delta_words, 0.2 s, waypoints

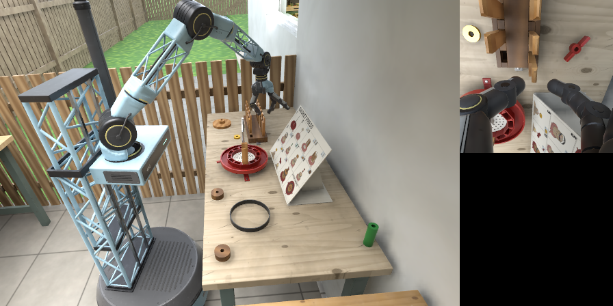R 151 643 1404, 8 100 0, 100 -8 5, 31, tips 0 -28 176, 30 122 159, 0 26 178, -30 124 157. Base. Camera 829, -3 54 84, 100 6 0

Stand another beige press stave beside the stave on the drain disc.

R down 8 tipaway 0 close 10t500506500i500502498m500495500r500500500 B500500500
